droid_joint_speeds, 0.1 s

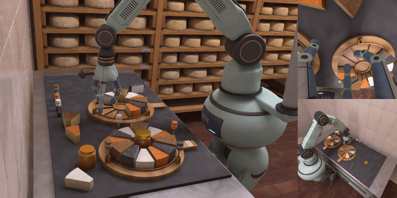R joints 14 33 102 1 38 99, 472 -127 901, -1 -1 -100, -41 -91 1, 74, tips 0 -82 146, 23 13 147, -23 13 146. Torso joints 293. Base. Camera 698 886 1359, -34 -85 -39, -94 34 8

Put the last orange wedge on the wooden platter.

[-0.31, 0.42, -0.86, -0.11, 0.45, -0.70, 0.47, 0.000, 0.000, 0.000, 0.000, 0.000, 0.000, 0.000, 0.000, 0.000, 0.000, 0.000, 0.000, 0.00]
